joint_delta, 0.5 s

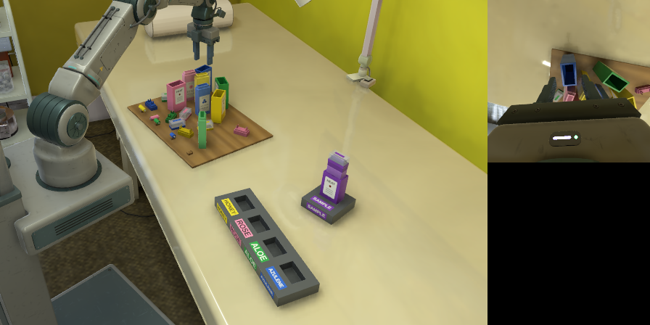R joints -18 55 -1 52 1 73 10, 707 201 144, 0 0 -100, 13 -99 0, 50. Torso joints 514. Base. Camera -377 -1025 886, 59 55 -59, 70 -71 4

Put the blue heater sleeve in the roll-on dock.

R500522501530500447500500 B500500500
